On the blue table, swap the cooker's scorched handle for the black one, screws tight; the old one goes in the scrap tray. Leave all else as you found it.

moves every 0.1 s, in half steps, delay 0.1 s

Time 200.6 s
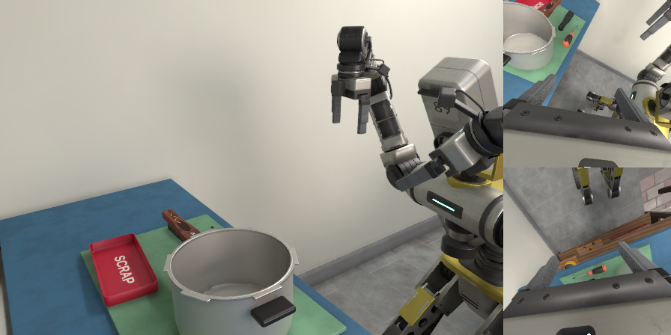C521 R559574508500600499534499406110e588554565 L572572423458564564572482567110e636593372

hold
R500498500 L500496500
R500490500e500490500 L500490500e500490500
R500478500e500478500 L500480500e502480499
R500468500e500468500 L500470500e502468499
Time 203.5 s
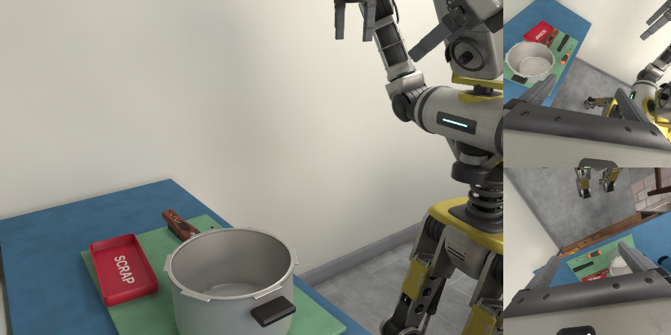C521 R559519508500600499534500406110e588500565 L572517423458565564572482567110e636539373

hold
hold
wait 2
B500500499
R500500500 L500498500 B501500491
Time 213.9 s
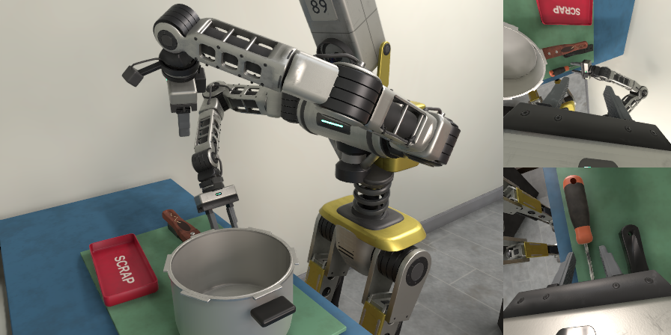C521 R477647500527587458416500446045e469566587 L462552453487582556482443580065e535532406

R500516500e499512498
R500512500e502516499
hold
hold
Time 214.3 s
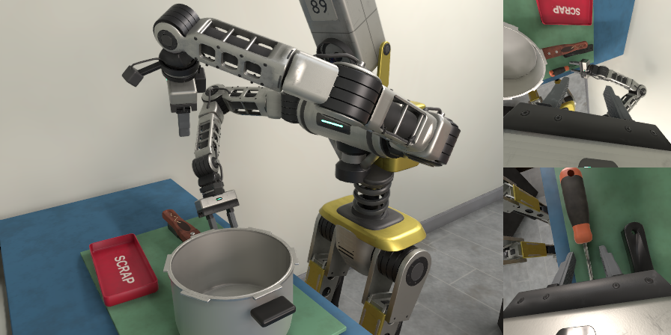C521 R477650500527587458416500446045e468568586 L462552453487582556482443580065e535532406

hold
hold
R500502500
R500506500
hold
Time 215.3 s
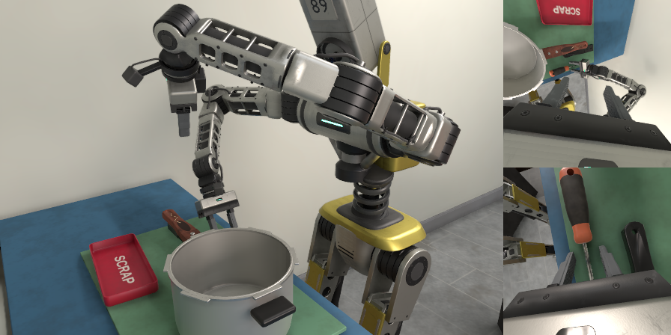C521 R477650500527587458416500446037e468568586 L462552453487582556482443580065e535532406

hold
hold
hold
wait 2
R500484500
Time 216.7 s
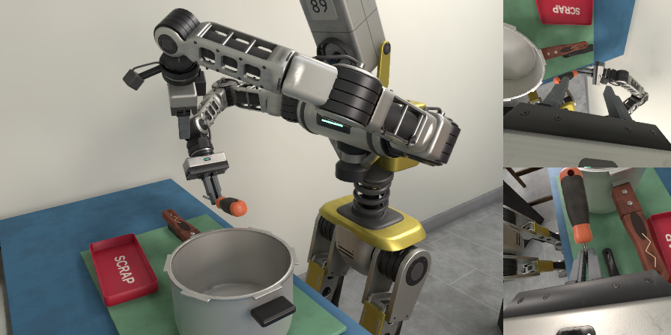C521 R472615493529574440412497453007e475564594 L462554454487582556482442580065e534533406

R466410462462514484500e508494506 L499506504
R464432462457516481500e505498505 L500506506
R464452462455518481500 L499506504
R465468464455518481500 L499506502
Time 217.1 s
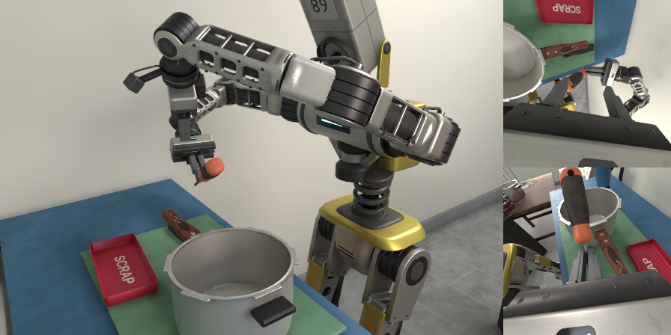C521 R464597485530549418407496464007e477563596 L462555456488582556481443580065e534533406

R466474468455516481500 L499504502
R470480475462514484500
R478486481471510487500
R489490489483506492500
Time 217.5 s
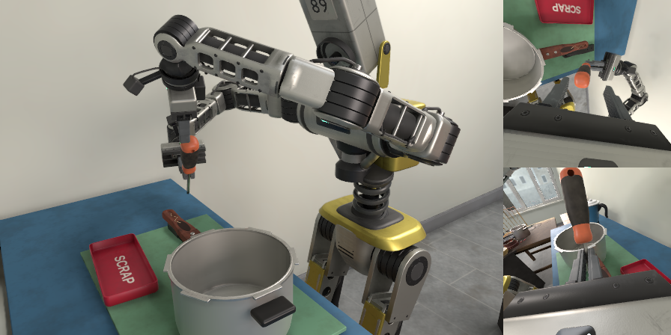C521 R457592479524520405403499475007e476566595 L461556456487582556481443580065e534534406

R495494495493504496500
hold
R502500499498500501500
hold
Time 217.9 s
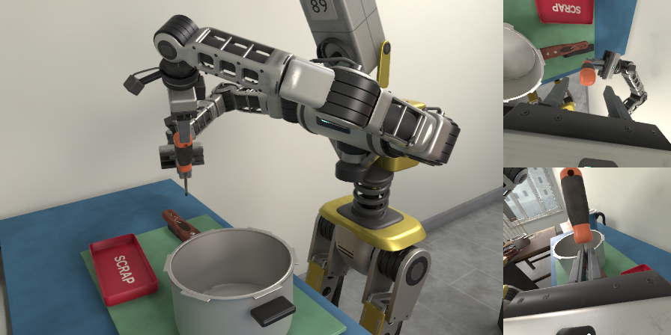C521 R456591478522514404403500478007e475568594 L461556456487582556481443580065e534534406

hold
R500498500
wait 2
R500500500
L501502502
L500508506
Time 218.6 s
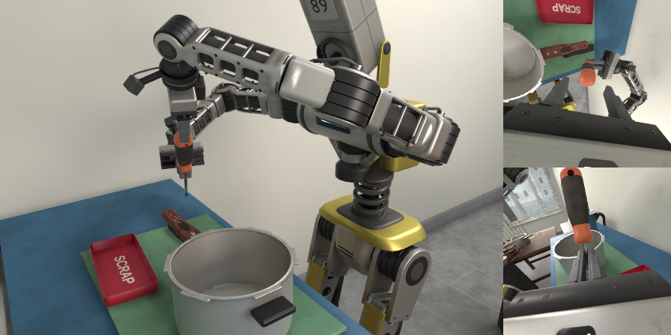C521 R456591478522514403403500477007e475568594 L461556456487582556481443580065e534534406

L497518513
L494534523498500501500
L493548533
L490556540
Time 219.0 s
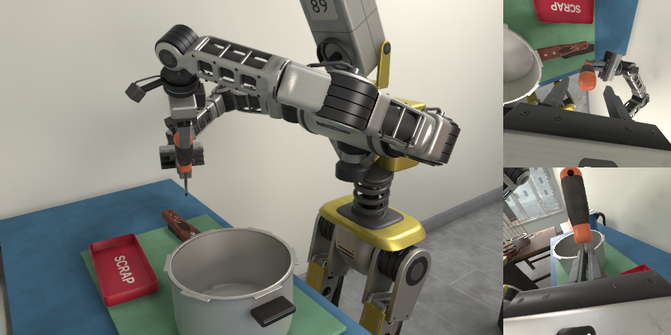C521 R456591478522514404403500477007e475568594 L460561460487582555481443580065e533535406

L490558540
L491554536
L494542529
L495528520
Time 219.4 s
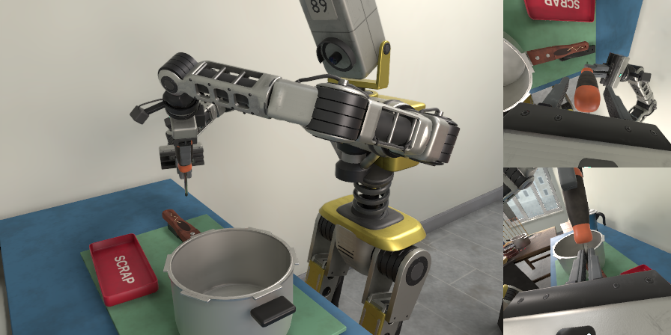C521 R456591478522514404403500477007e475568594 L459573468487582555481443580065e530540407

L497518511
hold
hold
L500500500
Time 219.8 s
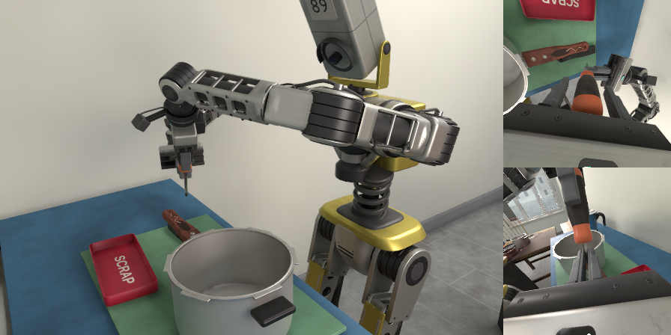C521 R456591478522514404403500477007e475568594 L458576470487582555481443580065e529541407

L500500500500500500460
L500500500500500500460
L500500500500500500460
L500500500500500500490
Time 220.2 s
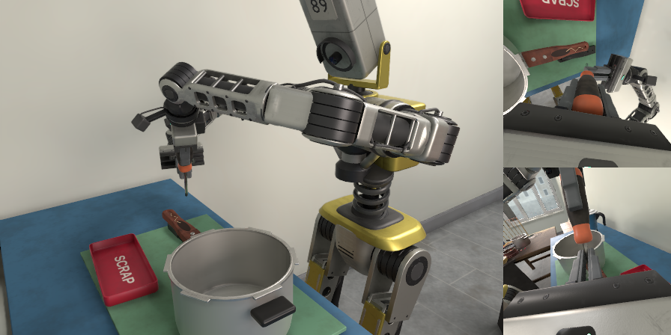C521 R456591478522514404403500477007e475568594 L458576470487582555481443580035e529541407

L500500500500500500490
L500500500500500500490
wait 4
R500500500500500500534
hold
hold
hold
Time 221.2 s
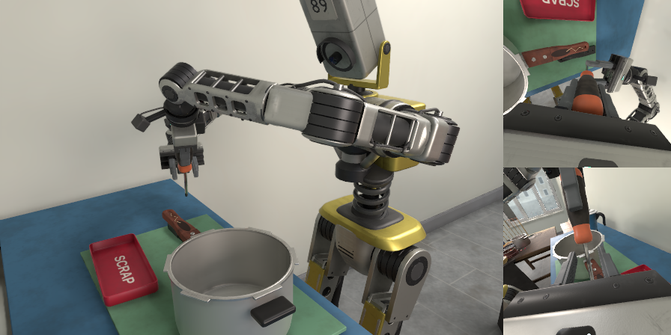C521 R456591478522514404403500477040e475568594 L458577470487583555481444580035e529541407

L501498498
L504498491
L507498479
L508500469498500501500
L509500464496500499500
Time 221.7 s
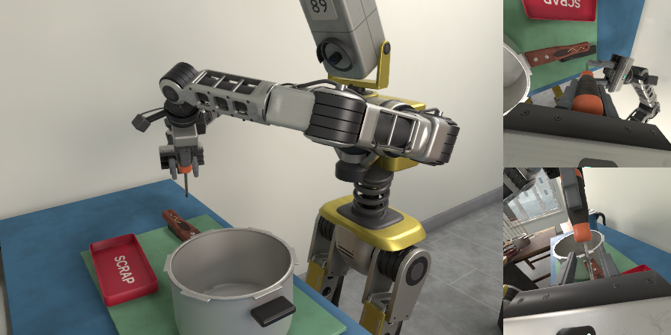C521 R456591478522514403403500477041e475568594 L459576468487583555481444580035e530542406

L511498466491500498500
R500502500502498499500 L509496474484500496500
R501504498504498501500 L509496487477500494500
R500512494507496504525 L506494500471500494500
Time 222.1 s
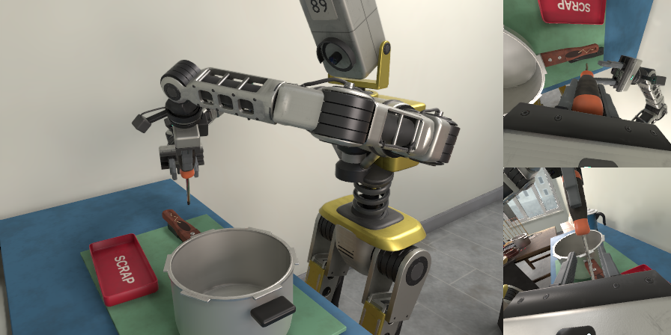C521 R456591478523514404403500477041e475568594 L461576461488586549480450584035e532540404

R500520492514494506500 L506494507469500492500
R501528487521490509500 L507494509469500492500
R500534484526486511500 L507494509469500492500
R499540482529484513500 L507492509469500494500
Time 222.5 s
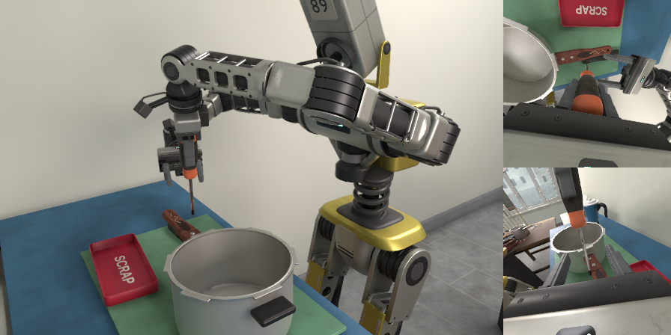C521 R456595476526525407404499472066e472567591 L462575462493596529478471593035e529533413

R499542482531484514500 L506492507469500494500
R500542484531484514500 L504492507473500493500
R500540484531484514500e470470446 L504494505479500493500
R500540484530484512500 L503496503487500497500
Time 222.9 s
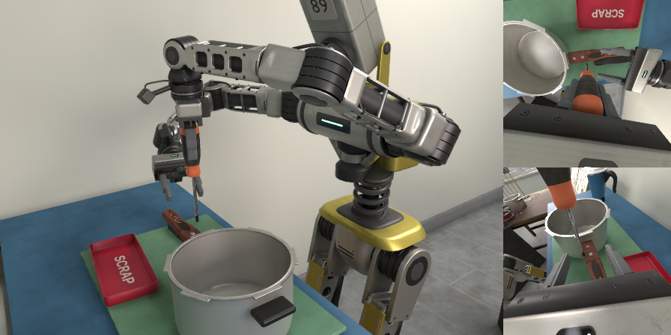C521 R456604472534547419408497460066e466563582 L463574463498600507477493597035e527528424

R498536484528484511500 L502498501494500500500
R499532488524486510500
R499526490519488509500
R500518494514492506500
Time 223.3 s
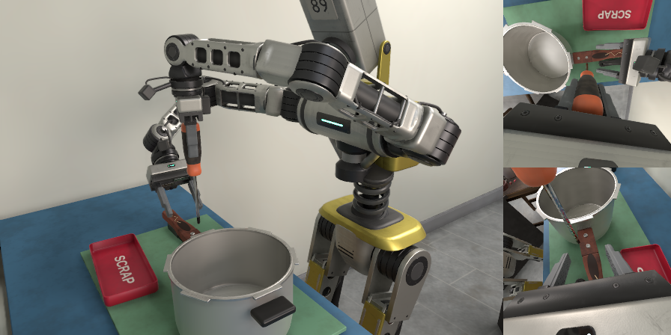C521 R456612469538565434414499449066e460558570 L464573464500600500477500597035e526527428

R499508496507496502500
R500504500
hold
R500500500500500500500
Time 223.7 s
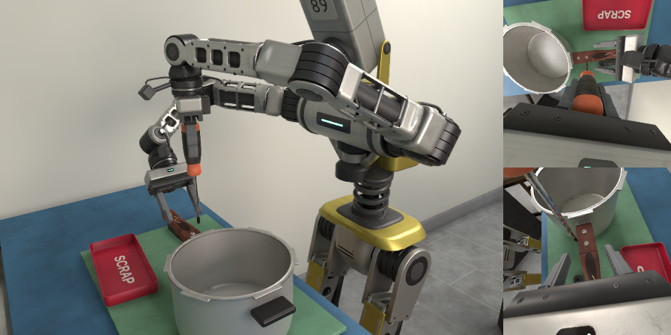C521 R456615468538570440416500446066e459557566 L464573464500600500477500597035e526527427

hold
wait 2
R500506500 L500500500498546499500
R500514500 L500502500498590501500
R500526500 L500502500500608500500
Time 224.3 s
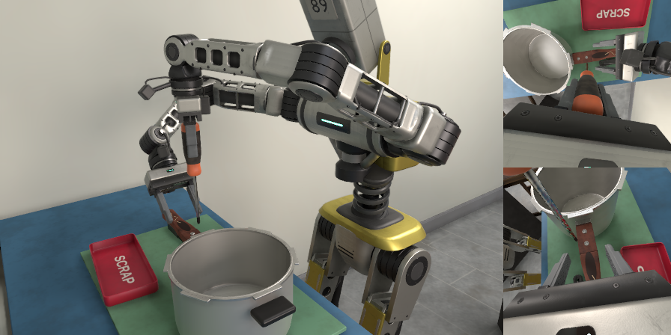C521 R456615468538570440416500446066e459557566 L464573464500600500490500599035e526527428

R501532502 L500502500500610500500e496510495
R501534502 L500502500500610500500
R501534502 L500502500500610500500
R500528500 L499502498500610500500
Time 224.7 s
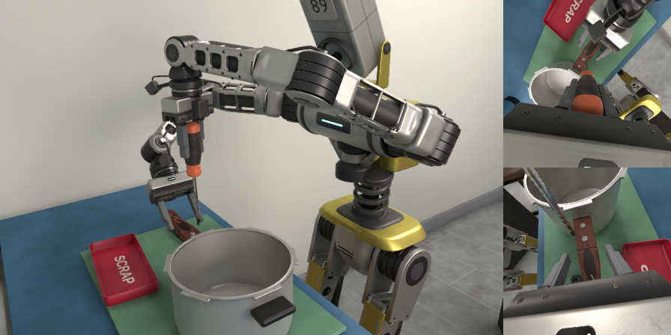C521 R456621468538570440416500446066e458560565 L464574464499600500565501576035e525530426

R500520500 L500502500500610500500
R500510500 L500500500500610500500
R500504500500500500460 L500500500500610500500
R498500501500500500460 L498502501500608500500
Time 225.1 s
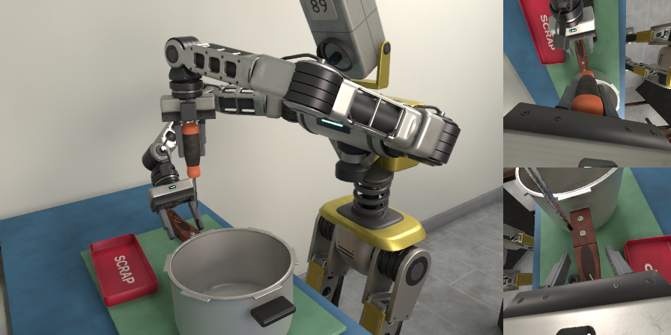C521 R456626468539570440416500446066e458562565 L464574464499600500600501505035e523534425

R500498500500500500460 L498502501500610500500
R500498500500500500490 L501502502499610498500
R500498500500500500490 L501500502500610500500
R500498500500500500490 L501502502500610500500
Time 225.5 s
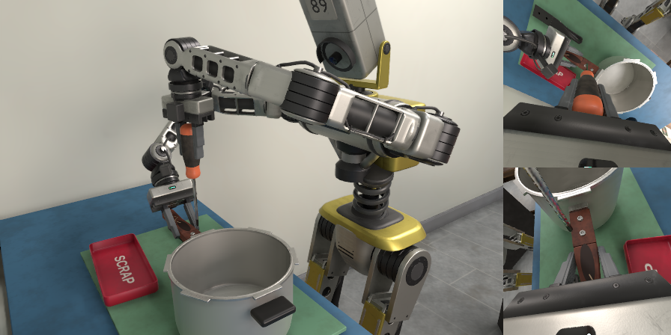C521 R456626468539570440416500446040e458563565 L463575464500600500572500431035e522537425

L500502500500610500500
L499502502500610500500e499502502
L501500502500602500500
L501500502498564501500
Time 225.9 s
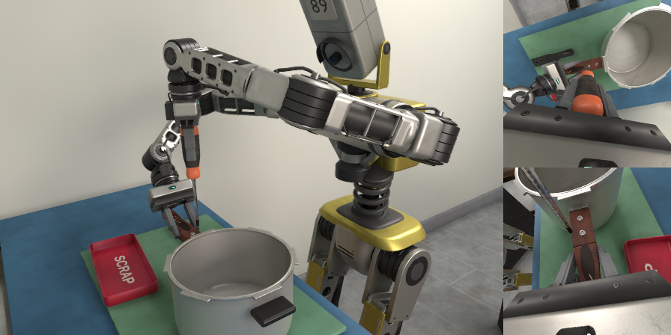C521 R456626468539570440416500446040e458562565 L463575464500600501499501400035e521539425

L500500500500524500500
hold
L500498500500500500500
hold
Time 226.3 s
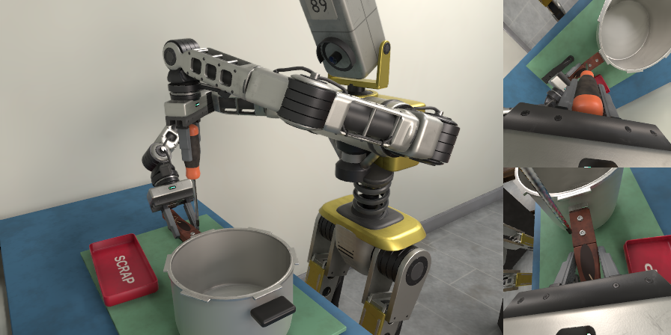C521 R455626468539570440416500446040e458562565 L463575464501600500470500404035e521539425

hold
L502500499
hold
hold
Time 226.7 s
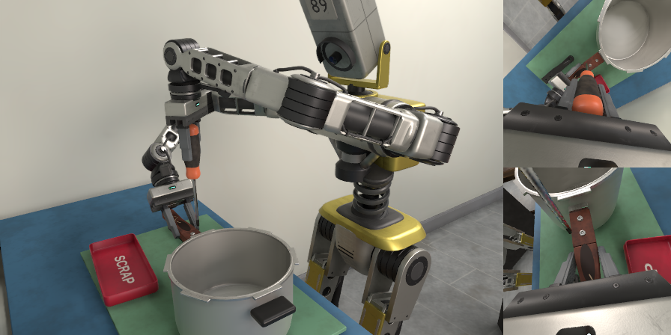C521 R455626468539570440416500446040e458562564 L463575464500600500470500404035e521539425

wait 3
R500496500
hold
hold
L495502495
L487506489
L484510488
L487510489
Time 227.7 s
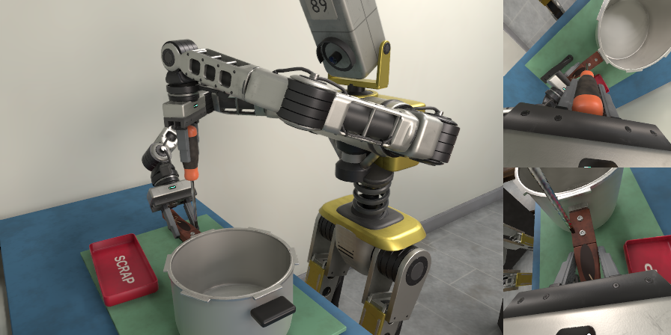C521 R455626468539571440416500446040e458562564 L462576463501600500471500404035e521539425

L492506494
L497504497
L500508500
L502512499500492500500
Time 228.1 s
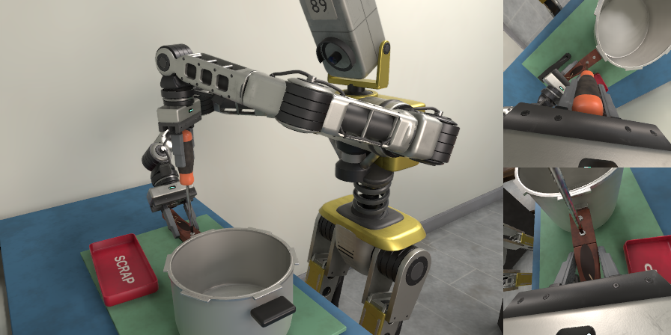C521 R455626468539571441416500446040e458562564 L460578461500600500471500404035e520540426

L500508500501452502500
L500508500501410502500
L500508500501388502500
L500508500501382502500
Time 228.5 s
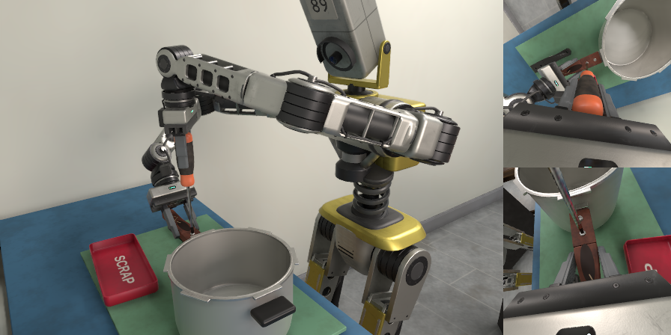C521 R455626468538571440416500446040e458562564 L460578461500600500504500400035e520540425

R500496500500500500500 L500508500500380500500
L498506501500380500500
L500506500498382501500
L500506500498382501500
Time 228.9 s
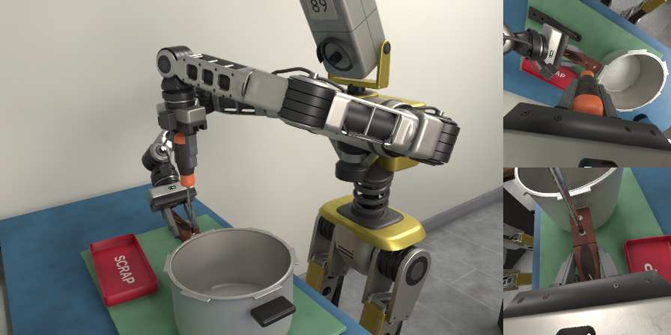C521 R455626468538571441416500446040e458562564 L460579461500600501579500438035e521539425

L500506500498382501500
L500506500498382501500
L500506500498382501500e507486502
L500506500498382501500
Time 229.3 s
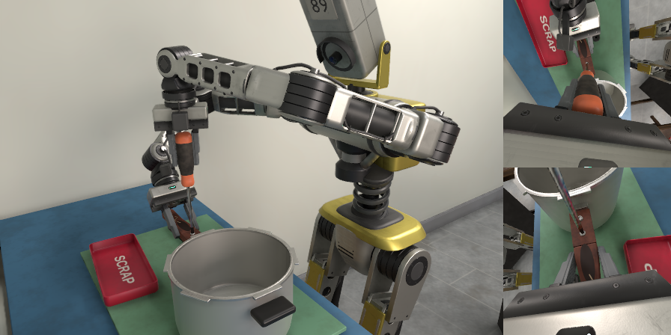C521 R455626468538571441416500446040e458562564 L460579462500600500598500520035e521537426

L500506500498382501500
L500506500498380501500
L502506499500380500500
L502506499500382500500
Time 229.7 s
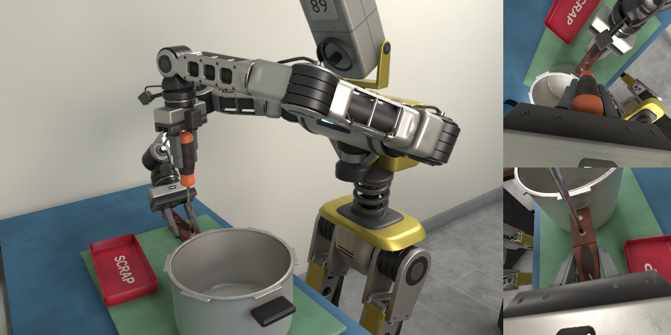C521 R455626468538571441416500446040e458562564 L460579462500600500547500588035e522534427

L500506500500382500500
L501506502499382498500
L501506502499382498500e505484511
L501506502500382500500
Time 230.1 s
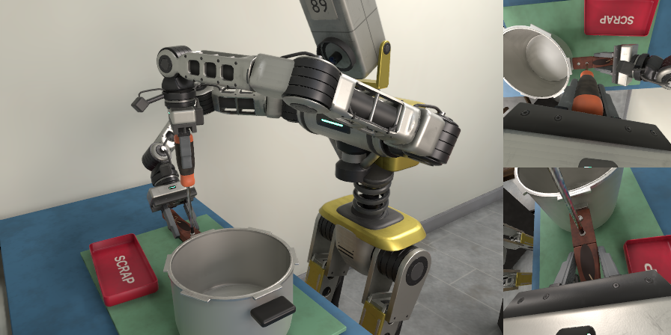C521 R455626468538571441416500446040e458562564 L460579461500600500463500593035e523532427

L501506502500382500500
L501506502500382500500
L500506500500382500500
L500506500500382500500
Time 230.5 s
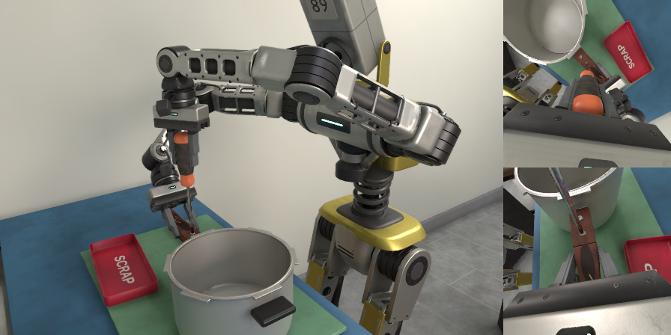C521 R455626468538571441416500446040e458562564 L460579461500600499405500532035e524528430

L500506500500382500500
L500506500500390500500
L500506500500430500500
L501506502500472500500
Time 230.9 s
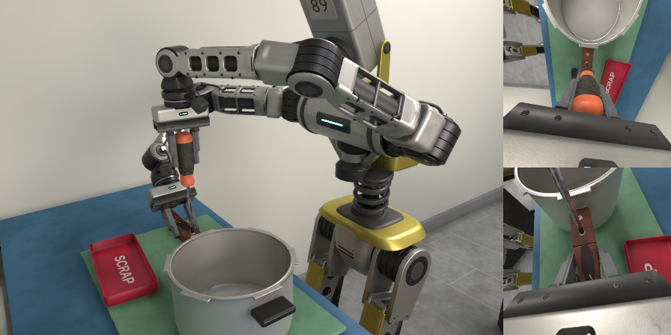C521 R455626468538571441416500446040e458562564 L460579461501600500413500450035e526525432

hold
hold
L500498500
L500490500501510502500
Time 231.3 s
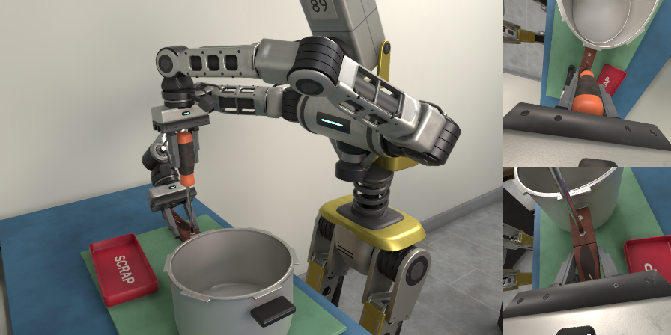C521 R455626468538571441416500446040e458562564 L460579461501600500420500440035e526525432

L502488499501550502500
L502492501500592500500
L501498502499614498500e495512495
L500500500500618500500
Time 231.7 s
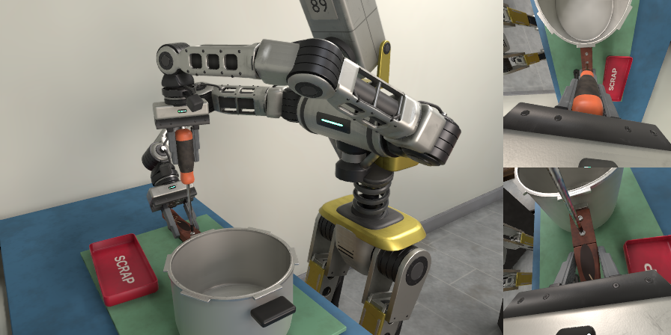C521 R455626468538571441416500446040e458562564 L460577462500600500402500482035e526526431

L502500499500618500500
L502500499500618500500
L501498502500618500500
L501498502500618500500
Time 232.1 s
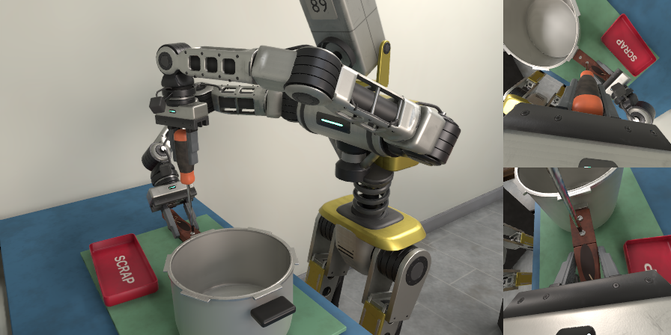C521 R455626468538571441416500446040e458562564 L460577461500600500423500564035e524529429

L502498499500618500500
L502500499500618500500
L502500499500620500500
L502500499500620500500
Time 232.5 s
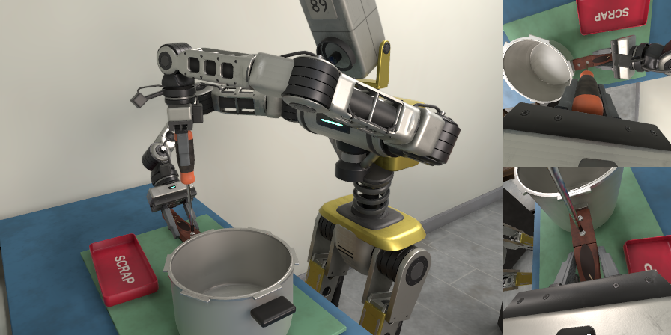C521 R455626468538571441416500446040e458562564 L460577462500600500500500600035e523532427

L502498499500618500500
L502498499500618500500
L500500500500618500500e498506499
L501500502500618500500
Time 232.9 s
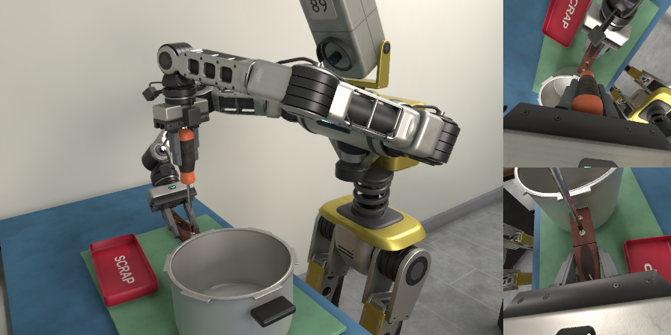C521 R455626468538571441416500446040e458562564 L460577461500600500577500563035e522535426

L501498502500620500500
L502498499500620500500
L500500500500618500500
L500500500500618500500
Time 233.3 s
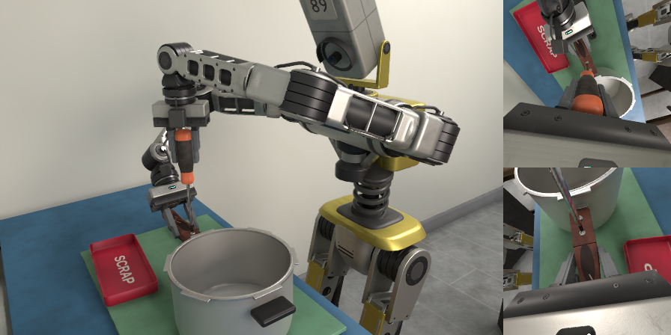C521 R455626468538571441416500446040e458562564 L460577461500600500598500481035e522537425

L500500500500620500500
L500500500500612500500
L500506500500570500500
L502512501500518500500
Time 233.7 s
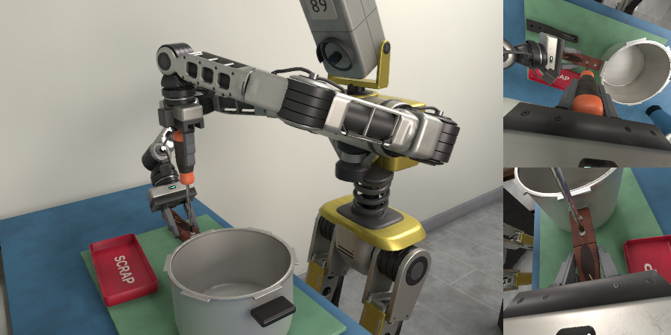C521 R455626468538571441416500446040e458562564 L460577461500600501553501415035e521539425

L502508499500454500500
L500502500500406500500
L500502500500384500500
L500502500498382501500
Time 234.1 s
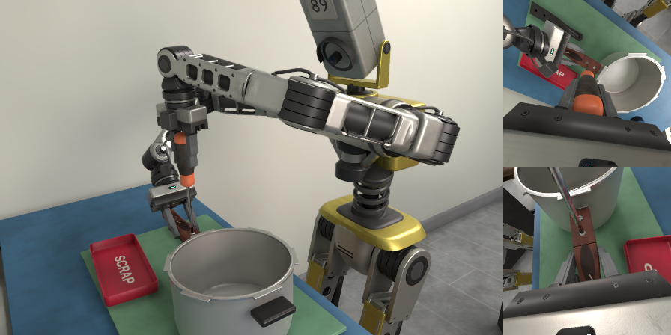C521 R455626468538571441416500446040e458562564 L460579461500600501583500443035e521539425

L502502499498382501500e507484502
L502502499500380500500
L500502500500380500500
L500502500499380498500
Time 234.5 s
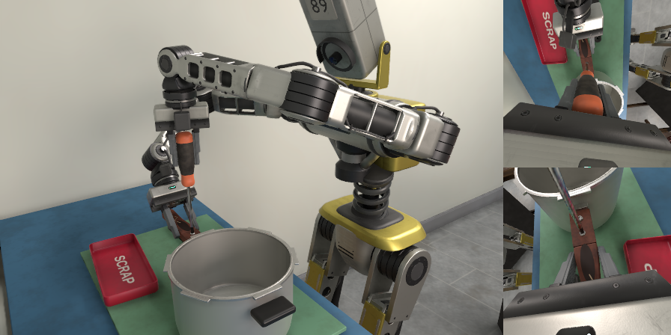C521 R455626468538571441416500446040e458562564 L460579461499600501596500528035e522537425

L500502500498380499500
L502502501498382501500
L502502499498382501500
L500502500499382498500
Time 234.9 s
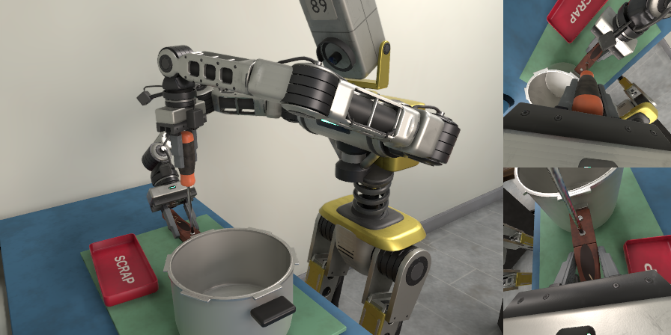C521 R455626468538571441416500446040e458562564 L460578462499600500540500592035e523534426

L500502500499382498500
L502502501500382500500e506482507
L502502499500380500500
L500502500499380498500
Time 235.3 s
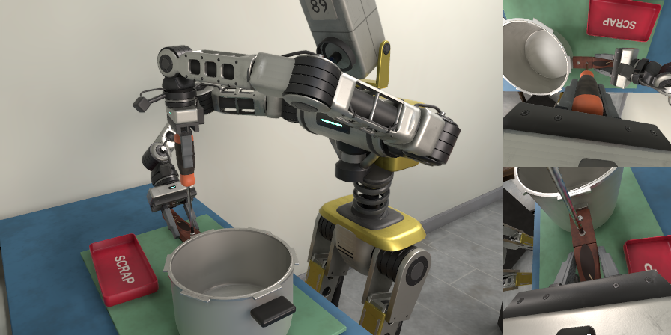C521 R455626468538571441416500446040e458562564 L460578461499600500455500589035e524531427

L500502500499382498500
L500502500500382500500
L502502499500382500500
L501502502500382500500
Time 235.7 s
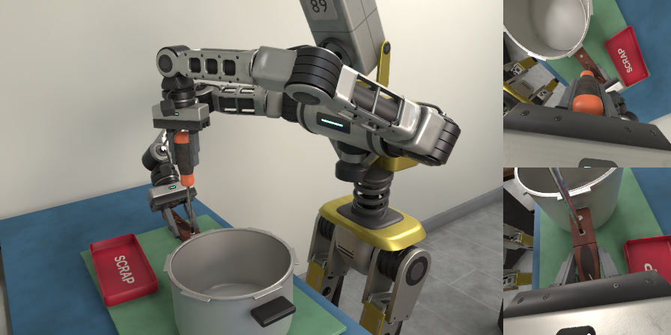C521 R455626468538571441416500446040e458562564 L460578461500600500402500522035e524529429

L501502502500380500500e507482517
Re499494496 L500502500500388500500
L500502500500430500500
hold
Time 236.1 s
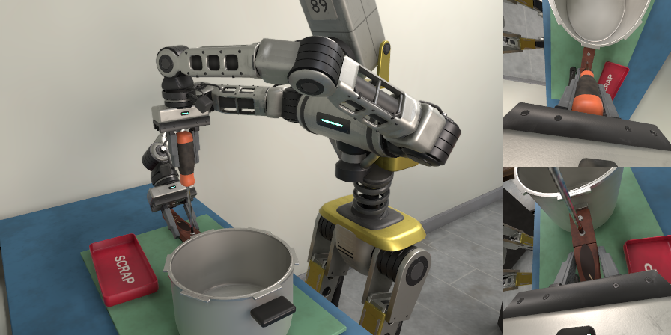C521 R455626468538571441416500446040e458562564 L460578461500600500417500444035e526525432

L500502500500496500500
hold
hold
L501496502
L501490502500510500500
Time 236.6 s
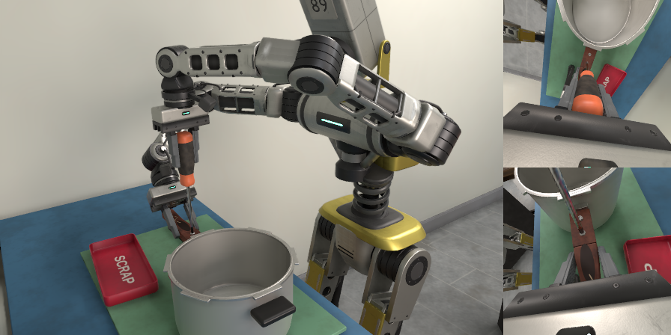C521 R455626468538571441416500446040e458561564 L460578461500600500420500440035e526524432

L501488502500550500500
L500492500500594500500
L502498499500614500500
L502500499500618500500
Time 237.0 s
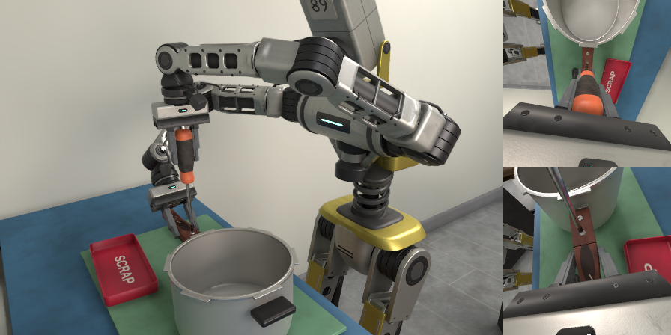C521 R455626468538571441416500446040e458561564 L460577462501600500404500472035e525525432

L500500500500618500500
L500498500500618500500
L502498499500618500500
L502500501500620500500
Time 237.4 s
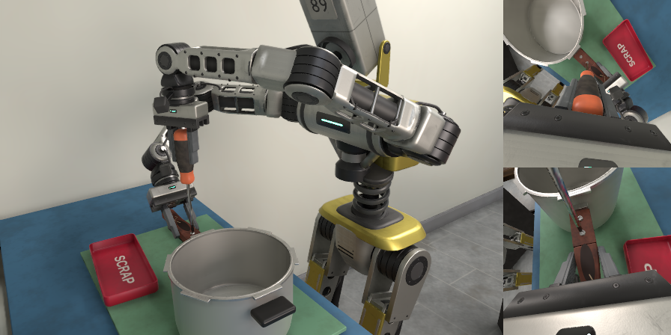C521 R455626468538571441416500446040e458561564 L460577461500600500417501555035e524529429

L502500501500620500500
L500498500500618500500
L502498499500618500500
L502500499502618499500
